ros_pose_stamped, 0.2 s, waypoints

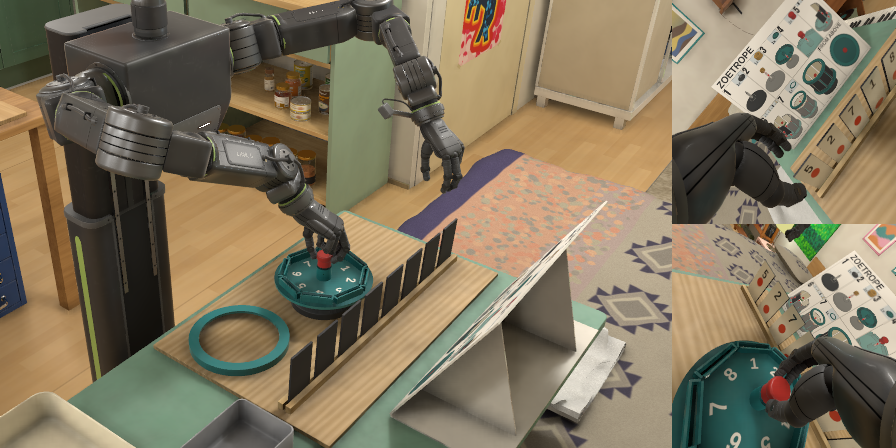R 468 3 112, -1 -1 -100, 87 50 -1, 23, tips 12 22 104, 20 58 105, 6 58 105, -8 35 48, -18 34 43. L 557 241 196, 0 0 -100, -97 25 0, 40, tips 13 -13 105, 20 -65 106, 5 -65 106, -9 -34 55, -18 -33 50. Base. Camera 1185 -995 943, -48 70 -53, 81 59 4
right_pose: {position: {x: 0.4680, y: 0.0026, z: 0.1122}, orientation: {x: -0.502, y: -0.865, z: 0.007, w: 0.003}}
right_gripper: {position: 0.0234}
right_thumb: {thumb_x: 0.0124, thumb_y: 0.0216, thumb_z: 0.1039}
right_index: {index_x: 0.0198, index_y: 0.0578, index_z: 0.1053}
right_middle: {middle_x: 0.0055, middle_y: 0.0575, middle_z: 0.1050}
right_ring: {ring_x: -0.0081, ring_y: 0.0351, ring_z: 0.0476}
right_little: {little_x: -0.0179, little_y: 0.0343, little_z: 0.0431}
left_pose: {position: {x: 0.5571, y: 0.2406, z: 0.1963}, orientation: {x: 0.610, y: -0.792, z: 0.002, w: 0.000}}
left_gripper: {position: 0.0397}
left_thumb: {thumb_x: 0.0125, thumb_y: -0.0131, thumb_z: 0.1045}
left_index: {index_x: 0.0196, index_y: -0.0653, index_z: 0.1057}
left_middle: {middle_x: 0.0054, middle_y: -0.0654, middle_z: 0.1055}
left_ring: {ring_x: -0.0086, ring_y: -0.0339, ring_z: 0.0551}
left_little: {little_x: -0.0182, little_y: -0.0328, little_z: 0.0501}
base: {forward: 0.0000, left: 0.0000, turn_left: 0.000}

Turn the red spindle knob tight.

right_pose: {position: {x: 0.4691, y: 0.0033, z: 0.1125}, orientation: {x: -0.762, y: -0.648, z: 0.002, w: -0.002}}
right_gripper: {position: 0.0083}
right_thumb: {thumb_x: 0.0130, thumb_y: 0.0323, thumb_z: 0.1013}
right_index: {index_x: 0.0191, index_y: 0.0537, index_z: 0.1047}
right_middle: {middle_x: 0.0054, middle_y: 0.0514, middle_z: 0.1032}
right_ring: {ring_x: -0.0080, ring_y: 0.0351, ring_z: 0.0477}
right_little: {little_x: -0.0175, little_y: 0.0342, little_z: 0.0430}
left_pose: {position: {x: 0.5574, y: 0.2412, z: 0.1962}, orientation: {x: 0.610, y: -0.792, z: 0.004, w: 0.001}}
left_thumb: {thumb_x: 0.0126, thumb_y: -0.0130, thumb_z: 0.1045}
left_middle: {middle_x: 0.0054, middle_y: -0.0655, middle_z: 0.1055}
left_ring: {ring_x: -0.0087, ring_y: -0.0337, ring_z: 0.0541}
left_little: {little_x: -0.0180, little_y: -0.0336, little_z: 0.0498}
base: {forward: 0.0008, left: 0.0008, turn_left: 0.001}
